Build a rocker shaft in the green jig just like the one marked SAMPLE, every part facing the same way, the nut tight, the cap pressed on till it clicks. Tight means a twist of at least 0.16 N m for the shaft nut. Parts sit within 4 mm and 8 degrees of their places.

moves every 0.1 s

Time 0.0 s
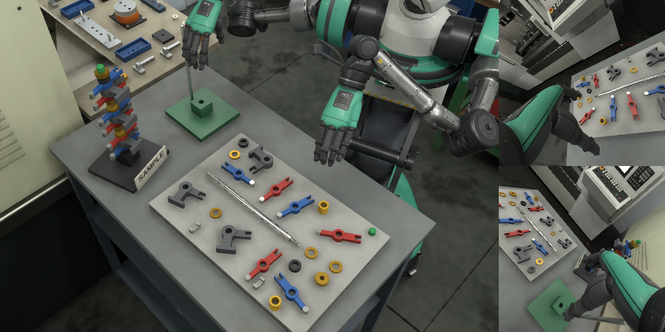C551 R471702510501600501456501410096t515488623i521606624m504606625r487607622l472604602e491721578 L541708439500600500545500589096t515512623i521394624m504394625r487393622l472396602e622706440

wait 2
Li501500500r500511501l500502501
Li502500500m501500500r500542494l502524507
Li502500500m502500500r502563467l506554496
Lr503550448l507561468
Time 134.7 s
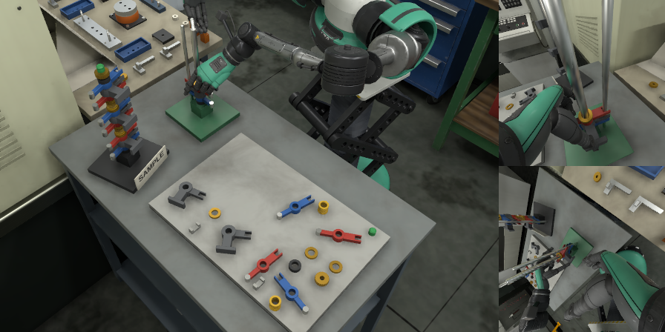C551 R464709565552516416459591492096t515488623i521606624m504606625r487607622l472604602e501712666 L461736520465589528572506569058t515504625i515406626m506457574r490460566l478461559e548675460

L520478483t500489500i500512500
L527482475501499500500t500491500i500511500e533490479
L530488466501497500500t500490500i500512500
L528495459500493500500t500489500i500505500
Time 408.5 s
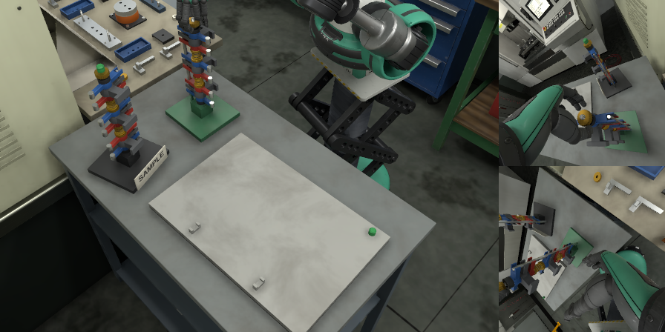C551 R464709565552516416459591492096t515488623i521606624m504606625r487607622l472604602e501712666 L460684522501600499536501593040t515481624i524425625m506426625r490460566l479461560e539654500

hold
Lt500498500i500501500m500502500
Lt500495500i500505500m500505500
Lm500505500
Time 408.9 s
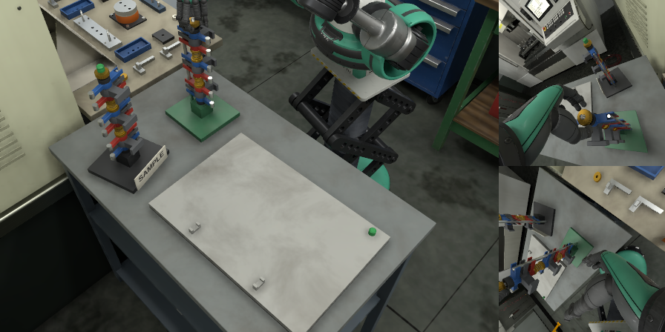C551 R464709565552516416459591492096t515488623i521606624m504606625r487607622l472604602e501712666 L460684522501600499536501593037t515479624i524427625m506428626r490460566l479461560e539654500

Lt500495500i500505500m500505500
Lt500496500i500504500m500505500
Lt500496500i500504500m500506500
Lt500501500i500505500m500500499
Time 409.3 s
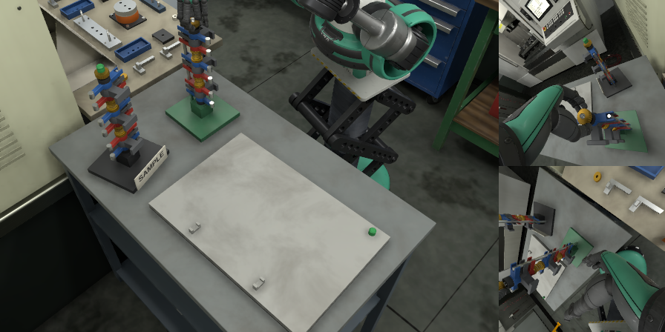C551 R464709565552516416459591492096t515488623i521606624m504606625r487607622l472604602e501712666 L460684522501600499536501593029t515476625i524433625m506433626r490460566l479461560e539654500

Lt500496499i500501500m500502499
Lt501488497i499503499m500505498r500500498l500499498
L501501501t501480495i499506498m500509497r500500497l500500497
L501501503500501500500t501484496i499506498m500508497l501500497
L502501504501517500500r500500497l501500497
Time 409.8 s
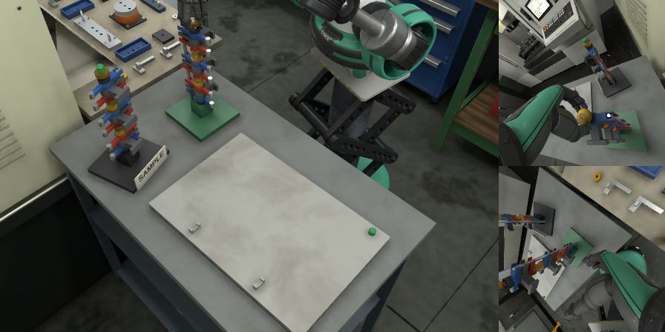C551 R464709565552516416459591492096t515488623i521606624m504606625r487607622l472604602e501712666 L460685523501600499537501593026t515474624i524433625m507433625r490460564l479461558e539654500

L503501503501538500500i499507498r500500497
L504501501501551500500t501484496i499509498m499510497l500500498
L504501500501554500500t501482495i499510497m499511496r500500497l500500498e519506447
L504501500501554500500i499511497m499512496l500500498
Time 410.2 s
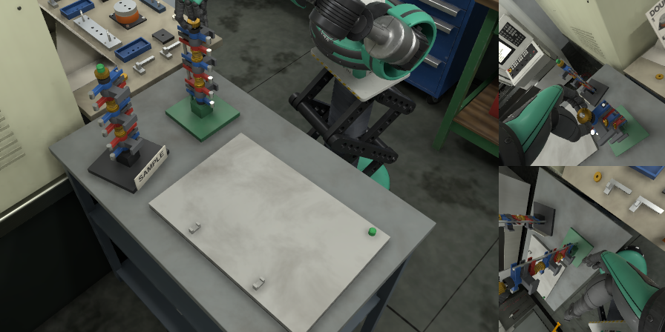C551 R464709564552516416459591492096t515488623i521606624m504606625r487607622l472604602e501712666 L461685523500600499584500554026t516473624i524432625m506433625r491460560l479461554e545654482

L503501500500554500500t500482495r499499497l500499498
L503501499501555500500l500499498
L502501498501555500500e500530473
L501501497501554500500
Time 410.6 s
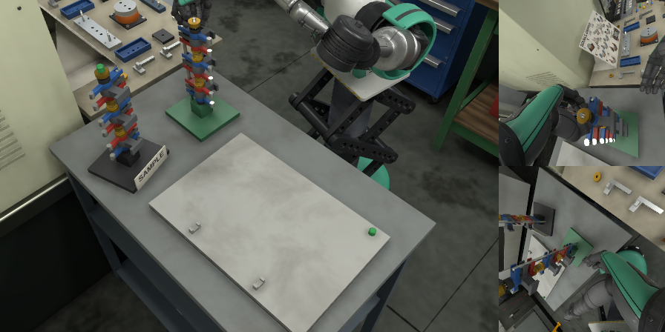C551 R464709565552516416459591492096t515488623i521606624m504606625r487607622l472604602e501712666 L461685522500600499598500479026t516473624i524433625m505433625r490459557l479460552e548665467

L500500498501554500500t500482495r500499499l500499499
L499501498501554500500
L498501498501553500500
L498500498501549500500m501510497r500498499l500499500
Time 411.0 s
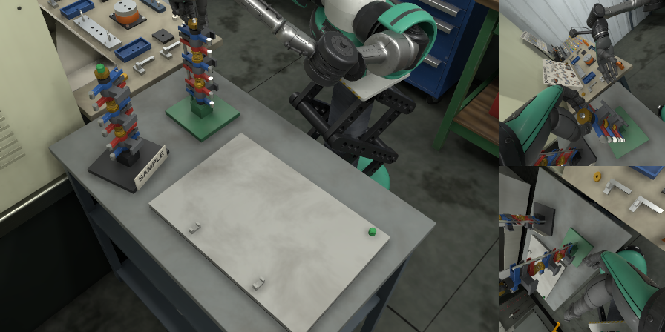C551 R464709565552516416459591492096t515488623i521606624m504606625r487607622l472604602e501712666 L461685521499600500556500417026t516474624i524433625m505433625r490459556l478459551e540675470

L498500499500543500500
L498501500500537500500e480489547
L499500500500523500500
hold
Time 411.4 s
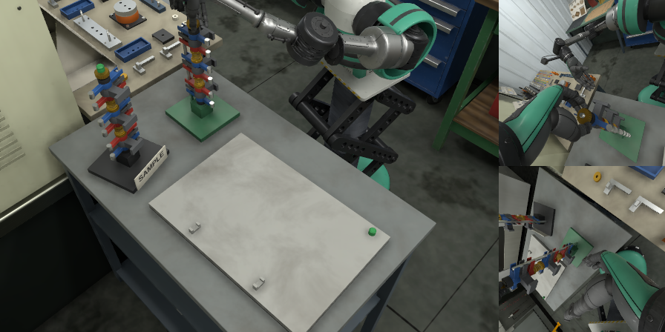C551 R464709565552516416459591492096t515488623i521606624m504606625r487607622l472604602e501712666 L460685521499600501508501400026t516474624i524433625m507433625r490457556l478458551e532673486

hold
L501500499499500500500
hold
L500500501t500488497i499506499m500507498
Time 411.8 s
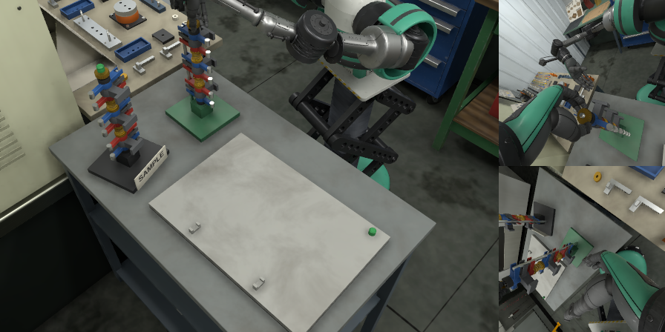C551 R464709565552516416459591492096t515488623i521606624m504606625r487607622l472604602e501712666 L460685521499600500506501400026t516474624i524433625m507433626r490457556l478458551e532673487

L500500504t500497500i500501500m500502500
L499500505500495500500t500501500i500499500m500499500
L499500504500481500500t500501500i500498500m500498500e512500473
L500500502500467500500t500501500i500497500m500498500
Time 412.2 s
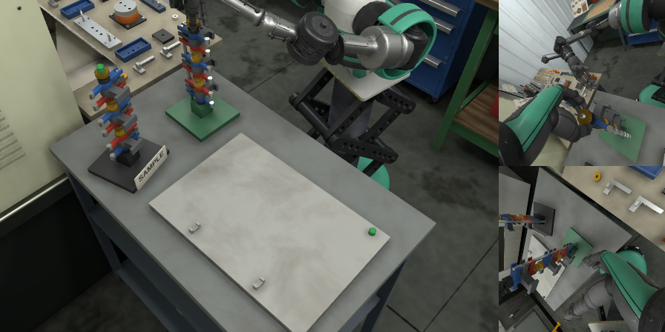C551 R464709565552516416459591492096t515488623i521606624m504606625r487607622l472604602e501712666 L460685523499600500518500402030t515477625i524432625m507432626r490457556l478458551e534673483

L501500500500457500500t501501500i500497500m500497500
L501499500501450500500t501504500i500495500m500494500r500501502l500501501
L501499501501447501500t500504500r500503503l501502505e527480475
L501499501500447501500t499503500i499497500r500501505l500501503
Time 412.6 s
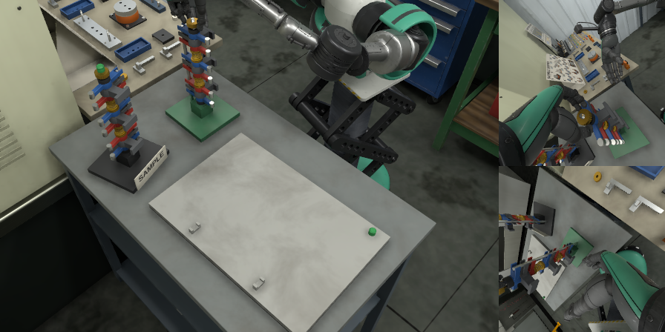C551 R464709565552516416459591492096t515488623i521606624m504606625r487607622l472604602e501712666 L460685523500600499576500435039t516480625i525427625m507426626r490458558l478459553e544669468

L500499500500447500500t499501500r500501503l501501505
L500499500500446500500r500500502l501501504e514467514
L499499500500446500500r500499504
L500499500499446500500r500499504l500500502
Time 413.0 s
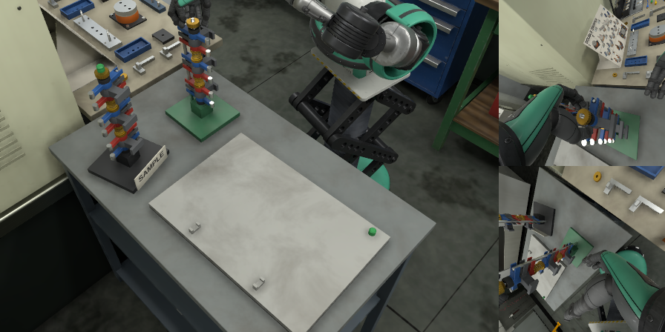C551 R464709565552516416459591492096t515488623i521606624m504606625r487607622l472604602e501712666 L460685523501600500600499506041t515481625i524426625m507425626r490459562l479461558e550656473

L500499500499446500500r500500502l500500501e494476543
L500499500499446500500r500501501l500500501
L500498500499446500500r500501501e479498549
L500498500499446500500
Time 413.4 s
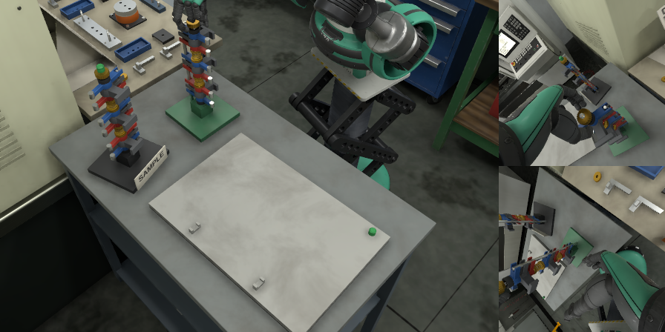C551 R464709565552516416459591492096t515488623i521606624m504606625r487607622l472604602e501712666 L460685522500600500574500567041t515481625i524426625m507425626r490459565l479461559e545650490

L500500501499459499500r500501501
L501501501499480499500
hold
hold
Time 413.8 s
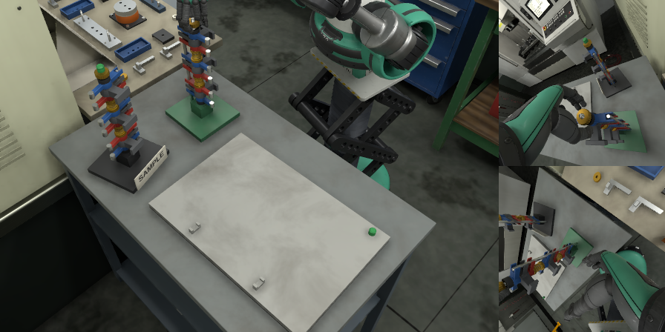C551 R464709565552516416459591492096t515488623i521606624m504606625r487607622l472604602e501712666 L460685522501600499536500593041t515481625i524426625m507425626r490460566l479461560e540652501

L501499500
hold
Lt500495500i500503500m500504500
Lt500494500i500505500m500506500
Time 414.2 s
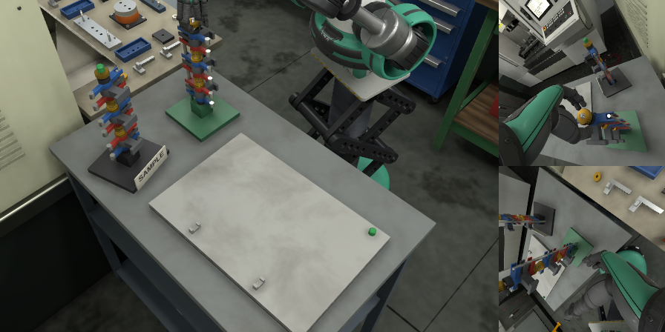C551 R464709565552516416459591492096t515488623i521606624m504606625r487607622l472604602e501712666 L460685522501600499536500593039t515480625i523426625m507426626r490460566l479461560e540652501

Lt500494500m500506500
Lt500495500i500505500m500506500
Lt500495499i500505500m500506499
Lt500500499i500505500m500501499
Lt500493498i500502499m500504498
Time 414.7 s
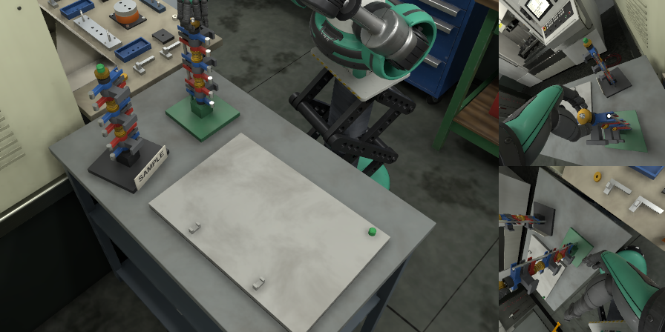C551 R464709565552516416459591492096t515488623i521606624m504606625r487607622l472604602e501712666 L460685522501600499536500593029t515476624i524433626m507432626r490460566l479461560e540652501

Lt501485496i499504498m499507497r500499498l500500498
Lt502478494i499508497m499510496r500500497l501500497
Lt502478494m499511496r500500497
Li499509498r500500497l501499497
Lt501480495r500500497
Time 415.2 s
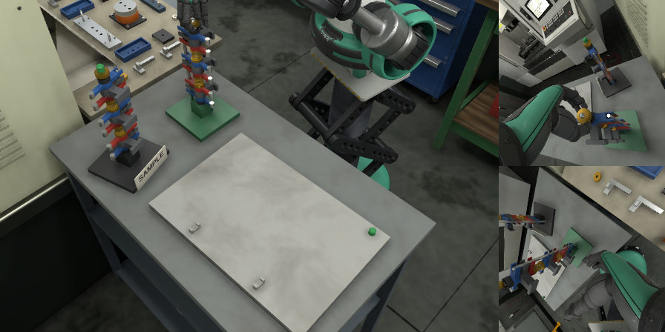C551 R464709565552516416459591492096t515488623i521606624m504606625r487607622l472604602e501712666 L460685522501600499536500593026t515473624i524433625m506432625r490460562l479460556e540652501

Lr500500497l500500498
L501500502r500500497l500500498
L502501503500505500500
L503501504500524500500r500499498l500499498
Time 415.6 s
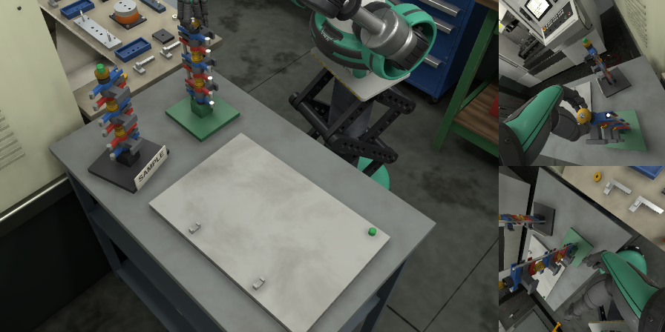C551 R464709565552516416459591492096t515488623i521606624m504606625r487607622l472604602e501712666 L460685523501600499538500592026t515473624i524432625m506432625r491460559l479460554e540652501

L504501503501543500500
L505501501501552500500
L505501500501554500500t501482494i498511497r499499498l500499498
L504501500500554500500e513518452
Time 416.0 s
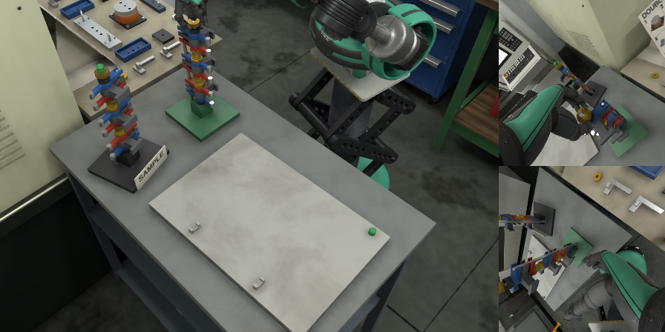C551 R464709564552516416459591492096t515488623i521606624m504606625r487607622l472604602e501712666 L461685523500600499587500549025t516472624i524431625m505432625r490459557l479459552e547653480

L503501499500554500500e509523459
L503501499501555500500t500483495r500498499
L502501498501555500500
L501501498501554500500
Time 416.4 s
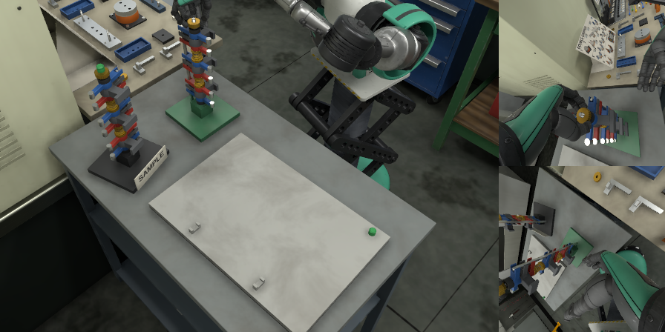C551 R464709565552516416459591492096t515488623i521606624m504606625r487607622l472604602e501712666 L461685522499600499596500473025t516472624i524432625m505432625r490457555l478458551e548665467

L500501498501554499500e484528500
L499501499501554499500
L499500499501553500500
L498500499501548500500t499482494
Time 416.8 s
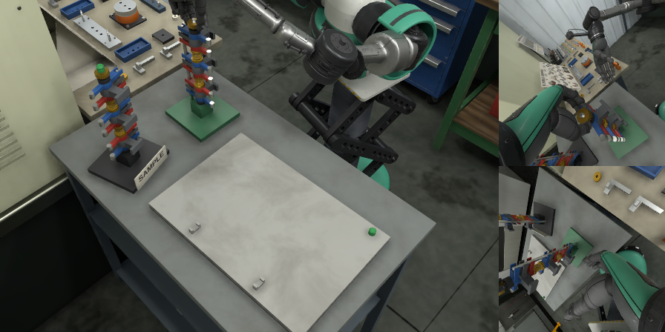C551 R464709565552516416459591492096t515488623i521606624m504606625r487607622l472604602e501712666 L461685522500600500559500419026t516473624i524432625m505432625r490457555l478458551e540674471

L498501499501542500500
L499501500500533500500e482490543
L500500500500518500500
hold
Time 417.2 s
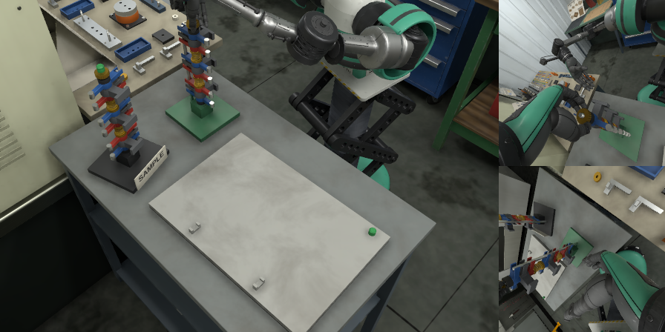C551 R464709565552516416459591492096t515488623i521606624m504606625r487607622l472604602e501712666 L460685521499600501508501400026t515473624i524433625m505432625r490457555l478458551e532672486

hold
L500500499499500500500
hold
Lt500482495i499509498m501510497
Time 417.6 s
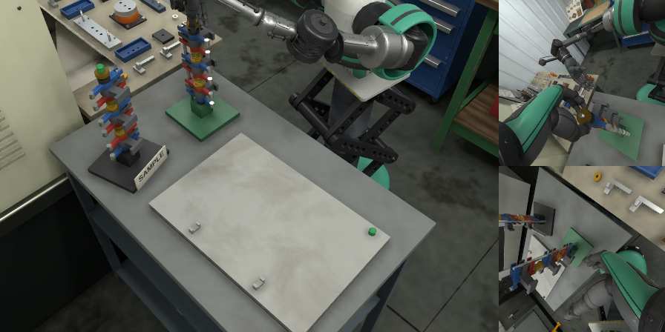C551 R464709565552516416459591492096t515488623i521606624m504606625r487607622l472604602e501712666 L460685521499600500507500400026t515473624i524433625m505432625r490457555l478458551e532672487

L500500502t500491498i499504499m501505499
L500500505t500501500i500499500m499500500
L500500506500490500500m499499500
L500500503500474500500t500501500i500498500m500498500e515500464
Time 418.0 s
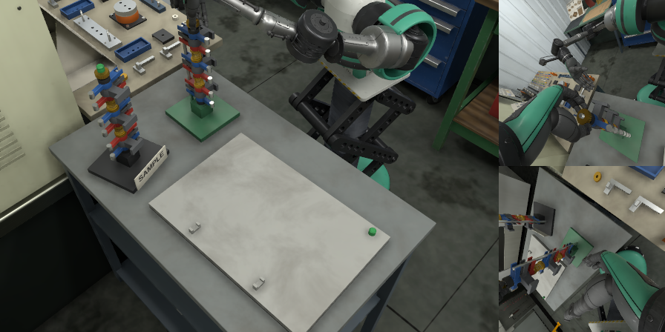C551 R464709565552516416459591492096t515488623i521606624m504606625r487607622l472604602e501712666 L460685523499600500512500401029t515476624i524432625m505432625r490457555l478458551e533673485

L500500500500462500500t500500499i500497500m500497500
L501499500501454500500t500501500i500496500m500496500
L501499501501449501500t501504500i500496500m500496500r500501502l500501501e528484469
L501499501500447501500i500497500m501497500r500502506l500502505
